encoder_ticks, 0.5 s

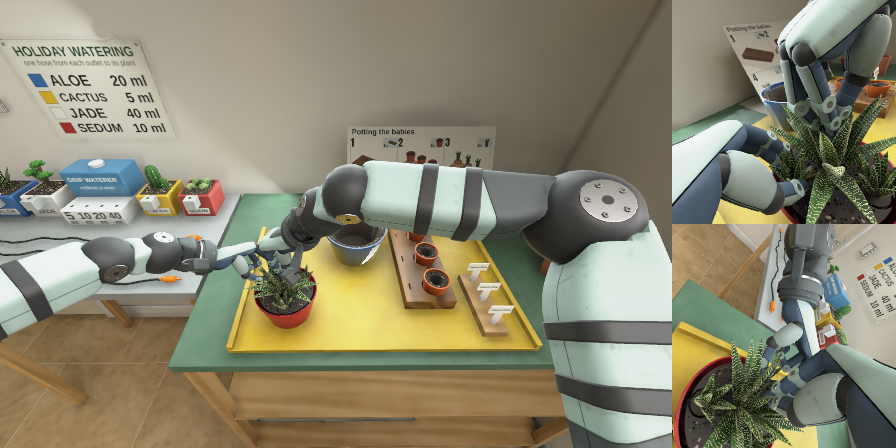R joints 121 12 76 94 48 -9 -56, 491 83 142, 4 -3 -100, 54 84 0, 0, tips 12 38 103, 18 38 104, 5 39 105, -8 36 47. L joints 113 55 59 102 18 -25 -42, 512 117 99, -26 -61 -74, -87 48 -9, 13, tips 13 -27 104, 20 -55 105, 5 -50 104, -8 -34 50. Torso joints 628. Base. Camera 139 -3 551, 76 -4 -64, -6 -100 0
3428,2183,2916,3116,2595,1945,1408,0,12,38,103,18,38,104,5,39,105,-8,36,47,3334,2677,2721,3213,2249,1766,1570,13,13,-27,104,20,-55,105,5,-50,104,-8,-34,50,628,0,0,2048

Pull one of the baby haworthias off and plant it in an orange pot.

3425,2183,2914,3117,2596,1944,1407,0,16,59,92,16,28,99,4,28,98,-8,36,48,3332,2674,2721,3210,2247,1766,1570,0,15,-49,95,19,-46,102,5,-43,101,-8,-36,47,628,0,0,2048
